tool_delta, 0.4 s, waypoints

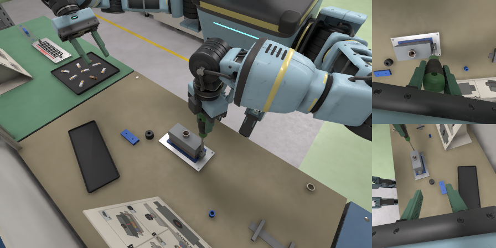R -271 338 529, 46 75 -47, -71 -1 -70, 49. L 49 448 356, 0 100 0, 49 -1 -87, 33. Base. Camera 1504, -1 78 62, 100 1 0

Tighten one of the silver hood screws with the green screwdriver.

R500500500 L500500497500500499468 B500500500
